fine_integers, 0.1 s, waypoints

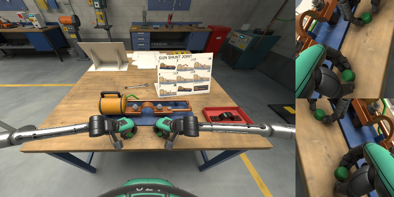R 350 -70 6, 0 0 -100, 71 70 1, 32, tips 15 22 124, 23 71 125, 6 69 125, -10 40 66, -22 39 60. L 346 96 7, -1 -1 -100, -71 70 0, 28, tips 15 -25 124, 24 -68 126, 6 -68 125, -10 -40 66, -21 -39 60. Base. Head 0 42. Camera 103 0 521, 71 0 -70, 0 -100 0
35006,-7001,639,12070,28972,70,3230,1496,2221,12447,2338,7051,12527,593,6851,12539,-983,4009,6578,-2164,3899,5967,34625,9637,687,12012,-28835,95,2849,1529,-2475,12418,2394,-6820,12573,605,-6828,12533,-1010,-4034,6612,-2140,-3931,5989,0,0,0,10,7338

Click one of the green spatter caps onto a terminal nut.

35007,-6998,645,12158,28969,-50,3161,1498,2133,12436,2331,7107,12522,595,6229,12517,-985,4010,6515,-2138,3973,5928,34644,9637,755,11862,-28957,118,1762,1529,-2875,12418,2383,-6063,12566,605,-6328,12533,-1017,-3972,6611,-2115,-3941,5995,40,-61,5,0,7289
